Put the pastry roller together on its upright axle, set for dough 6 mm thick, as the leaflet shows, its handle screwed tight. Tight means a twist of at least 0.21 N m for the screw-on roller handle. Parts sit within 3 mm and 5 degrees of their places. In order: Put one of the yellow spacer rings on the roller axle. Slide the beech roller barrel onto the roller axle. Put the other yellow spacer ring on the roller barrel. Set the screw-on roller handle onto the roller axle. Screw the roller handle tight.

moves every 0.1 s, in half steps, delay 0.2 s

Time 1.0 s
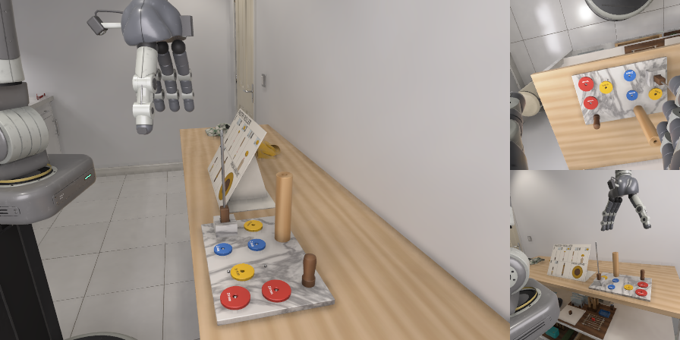C521 R460529398500600500503500600153t500408676i530590678m500590678r470590678e368454436

hold
Ri500503499r500503499
Ri500513494r500513494
Ri500520490r500520490
Ri500527483r500527483
Ri500521485r500521485
Ri500514489r500514489
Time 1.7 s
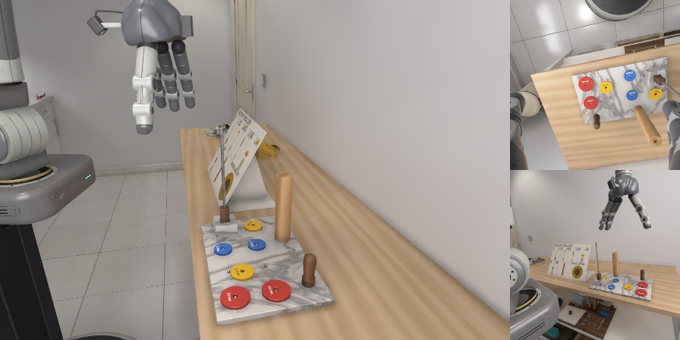C521 R460529398500600500503500600153t500408676i530606671m500590678r470606671e368454436

Ri500507494r500507494
hold
Rt500501500m500499500
R504508500t500509500m500491500
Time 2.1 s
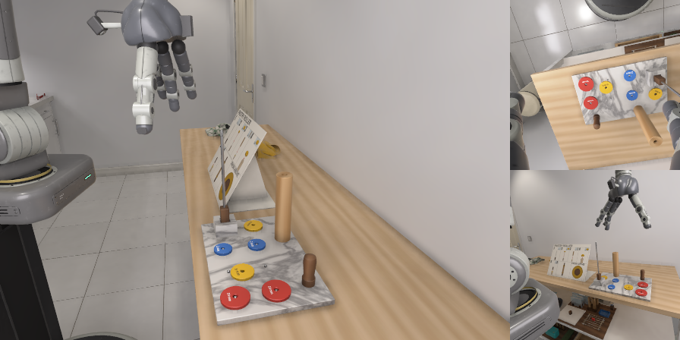C521 R460529398500600500503500600153t500407676i530624657m500590678r470624657e368454436

R508518502t500512500m500488500
R516534504500502500500t500511499m500489499
R522548506500506500500t500509499m500490499
R526562508500512500500t500507500m500489500
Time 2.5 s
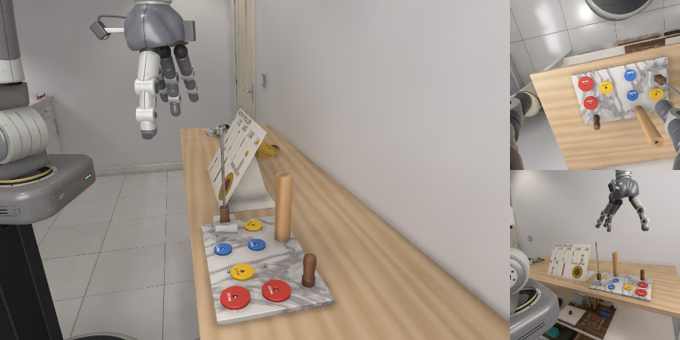C521 R461531398500600500503500600139t500417677i530624657m500579679r470624657e369454436

R532574510500518500500t500507500m500488500
R536584511500524498500t500507500m500488500
R540588513502528498500t500507500m500488500
R540590513502530498500t500508500m500488500
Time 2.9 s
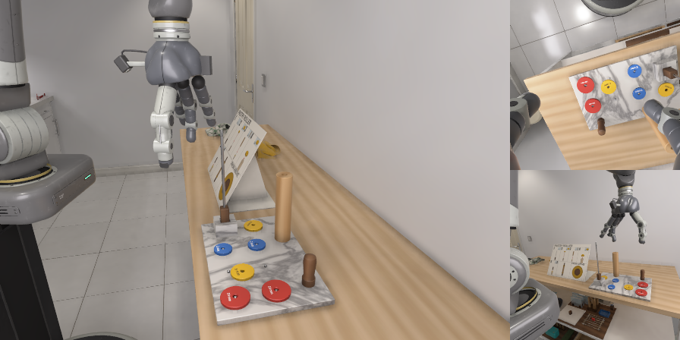C521 R467546400499600500514500599117t500426676i530624657m500566678r470624657e376455434

R540590513500532498500t500508499m500488500
R538588515500534498500t500509500m500488497
R538588517500534496500t500509500m500488492
R538588515500534496500t500510500m500491491
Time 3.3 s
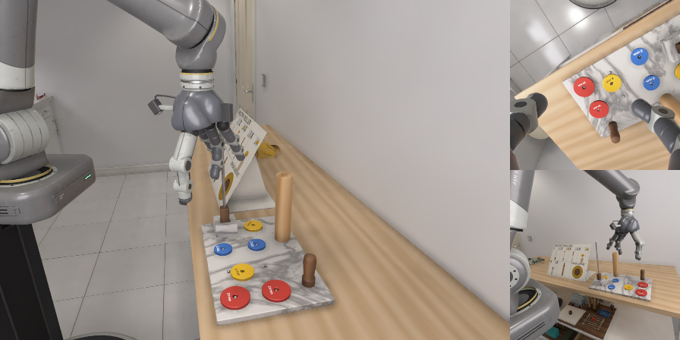C521 R476566403499600501537499593093t500435676i530624657m500551678r470624657e389459431

R536588515502534496500t500510500m500495493
R536590515502532498500t500510500m500497495
R536592515500530498500t500510497
R534588518500526496500t500512490
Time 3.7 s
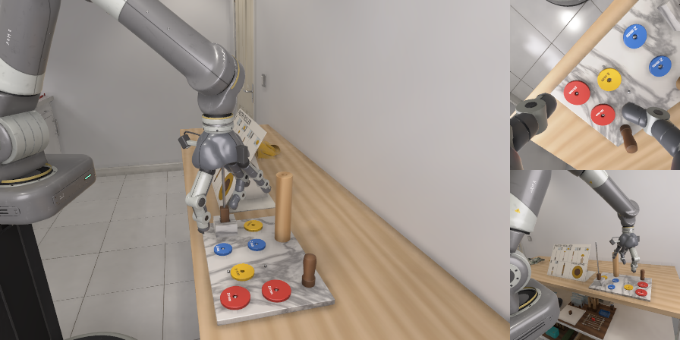C521 R485586407500600502560498580071t500445676i530624657m500539668r470624657e402464429

R530584516500522496500t500509493m500499499
R524572510500516496500t500504502i500497503m500492497r500497503
R518560508500510498500t500499501i500501500m500501500r500501500
R510544506t500502494m500502500
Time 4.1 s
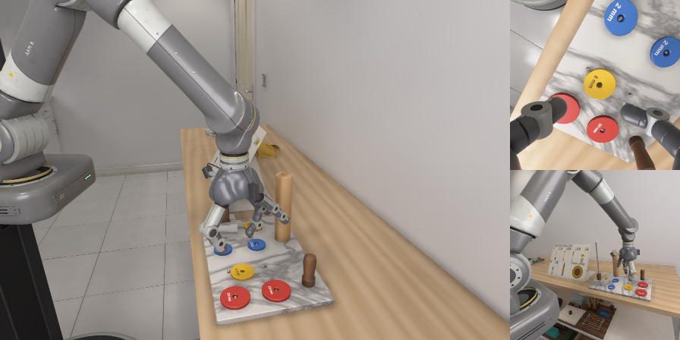C521 R492605410501600502574498567056t500458669i530624657m500537666r470624657e416473429

R504530502t500505496i500498501m500496499r500498501
R502518500t500500496i500500499m500502500r500500499
Rt500499497i500503497r500503497
Ri500503497r500503497
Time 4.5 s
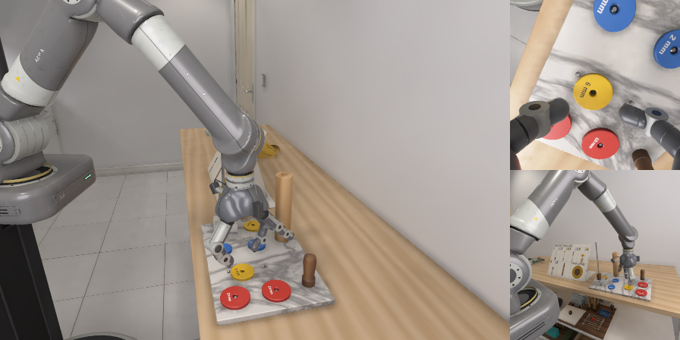C521 R494614411501600502576498565050t500461667i530621660m500534664r470621660e422478429

Rt500500498
Ri500503497r500503497
R500506498i500503497r500503497
R500518498i500503497r500503497
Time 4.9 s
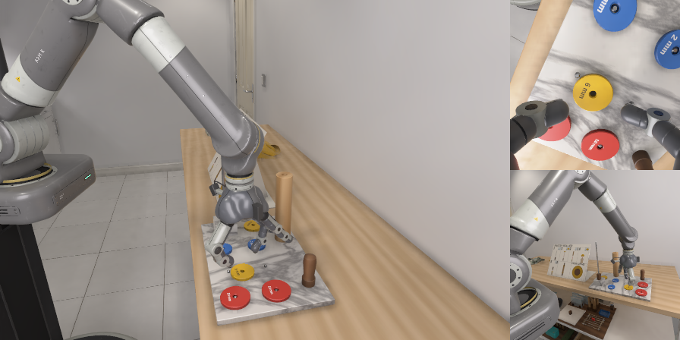C521 R494615411502600502576498565055t500460664i530619662m500538665r470619662e423478428

R498528498
R498532498i500503497r500503497
R498530500
R498526500
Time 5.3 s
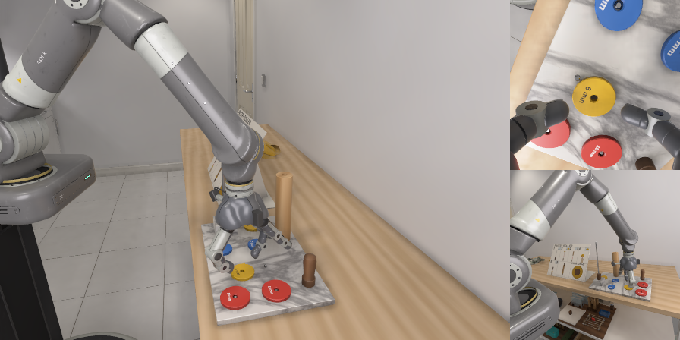C521 R494619410502600502576498565055t500460664i530617664m500538665r470617664e424480428

R500520500
R500512500i500506495r500506495
R500506500
R500506500t500499500
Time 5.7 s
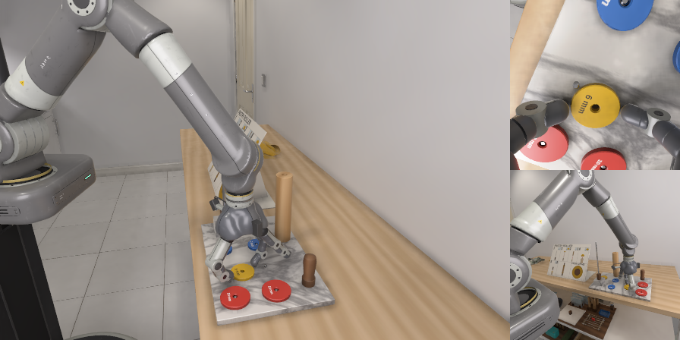C521 R494624410502600502576498565055t500460664i530616665m500538665r470616665e427483427

R500506502i500505496r500505496
Ri500505496r500505496
Ri500505496r500505496
Rt500499501i500504496r500504496
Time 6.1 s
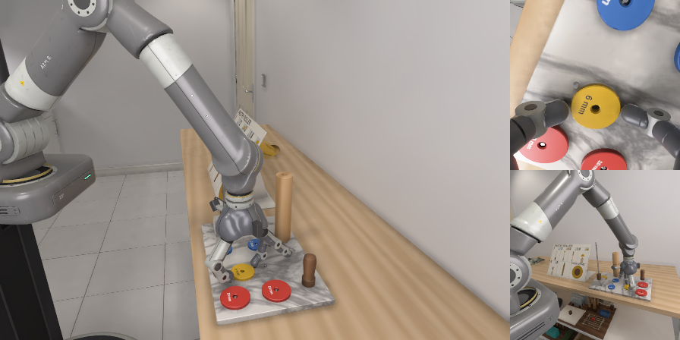C521 R494624410502600501576498565055t500460663i530620661m500538665r470620661e428483427

Rm500499499
Rt500505495i500502498m500495495r500502498
hold
Rm500496497
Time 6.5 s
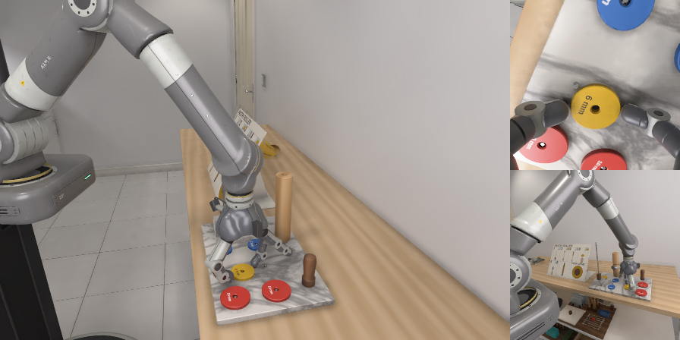C521 R494624410502600501576498565054t500460663i530621660m500537665r470621660e428483427

Rt500501500m500501500
Rt500498504i500502498m500498500r500502498
Rt500499504i500498502m500496499r500498502
Rt500500503i500495504r500495504
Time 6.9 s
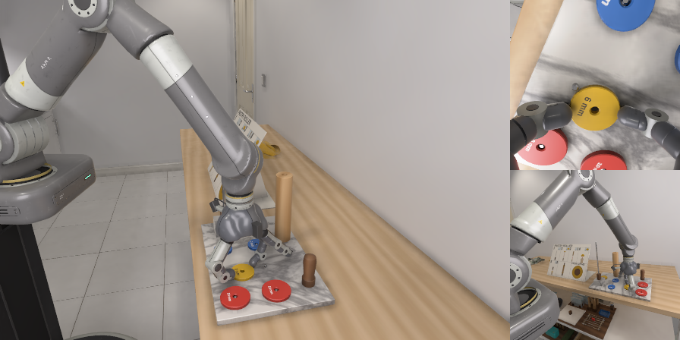C521 R494625410502600502576498565046t500464658i530621660m500534661r470621660e428483427

Rt500504497i500494505m500495498r500494505
Rt500504496i500494505m500495498r500494505
Ri500494504r500494504
Ri500496503r500496503
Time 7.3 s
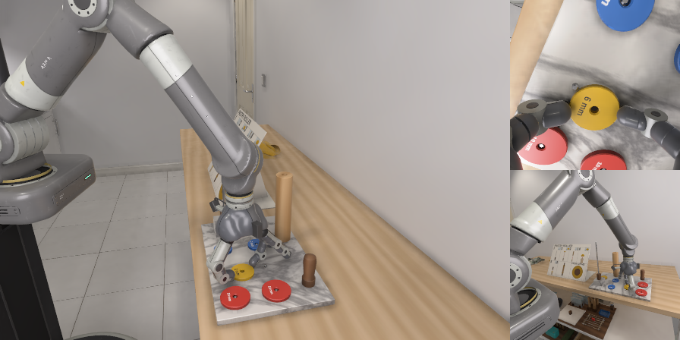C521 R494625411502600502576498565046t500464660i530616664m500533661r470616664e428483427

R500494500i500497502r500497502
R500484500i500497502r500496502
R498466502i500499501r500499501
R496448506i500498501r500497501
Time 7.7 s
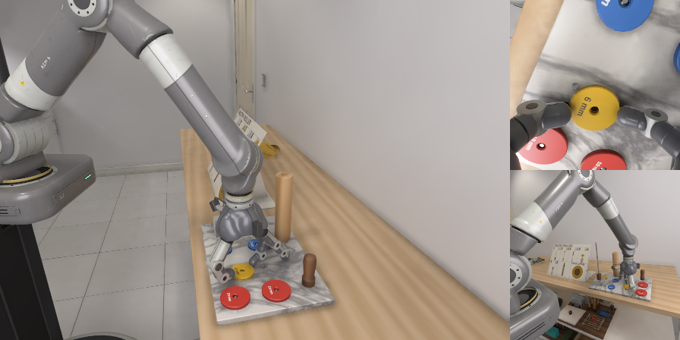C521 R494624410502600502576498565046t500464658i530610669m500533661r470610669e427483427

R496430512
R492414518i500499500r500501499
R490402524500502500500i500498501r500506496
R488398530500506500500i500496502
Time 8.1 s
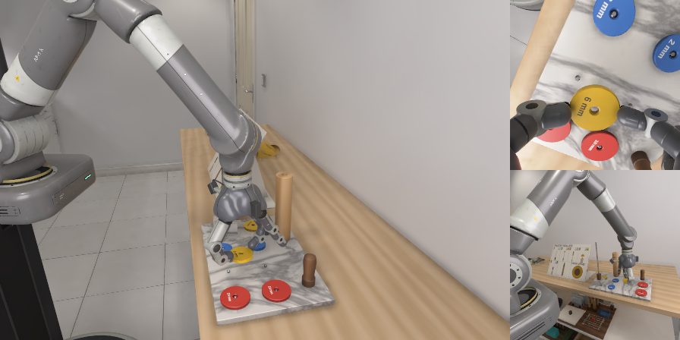C521 R493611413502600502576497565046t500464658i530608670m500533661r470603673e422477429

R486396534500512502500
R485398536500516502500i500496502
R487400540500518502500i500496502
R485400544500522502500
